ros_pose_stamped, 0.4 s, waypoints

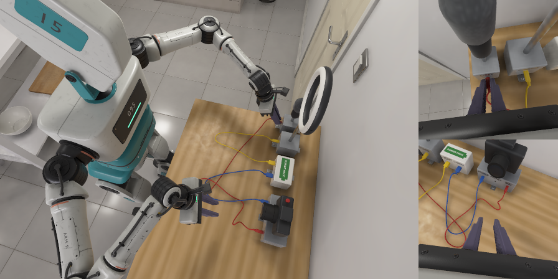R 469 -190 1002, 46 13 -88, 26 -96 0, 28. L 640 279 912, 48 0 -88, -1 -100 0, 11. Base. Camera 514 -341 1827, -14 43 -89, 96 27 -2
right_pose: {position: {x: 0.4695, y: -0.1904, z: 1.0017}, orientation: {x: -0.961, y: -0.129, z: -0.241, w: 0.034}}
right_gripper: {position: 0.0278}
left_pose: {position: {x: 0.6399, y: 0.2795, z: 0.9118}, orientation: {x: 0.969, y: -0.003, z: 0.247, w: 0.002}}
left_gripper: {position: 0.0105}
base: {forward: 0.0000, left: 0.0000, turn_left: 0.000}

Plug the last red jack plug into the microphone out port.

right_pose: {position: {x: 0.4708, y: -0.1903, z: 1.0008}, orientation: {x: -0.962, y: -0.129, z: -0.240, w: 0.034}}
left_pose: {position: {x: 0.6505, y: 0.2801, z: 0.9123}, orientation: {x: 0.966, y: -0.002, z: 0.257, w: 0.002}}
left_gripper: {position: 0.0000}
base: {forward: 0.0001, left: 0.0000, turn_left: 0.000}
